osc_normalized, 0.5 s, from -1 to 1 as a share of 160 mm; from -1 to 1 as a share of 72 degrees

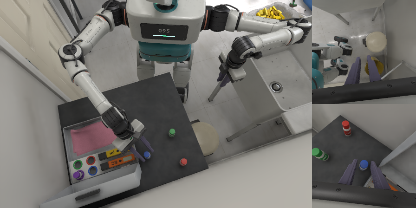R 651 -37 59, 33 43 -84, 79 -61 0, 42. L 298 284 94, 0 0 -100, 92 39 0, 20. Base. Camera 751 29 921, -36 -5 -93, -8 100 -2

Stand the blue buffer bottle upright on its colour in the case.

[0.001, 0.002, -0.002, 0.000, 0.000, 0.000, 0.75, 0.000, 0.000, 0.000, 0.000, 0.000, 0.000, 0.68, 0.000, 0.000, 0.000]
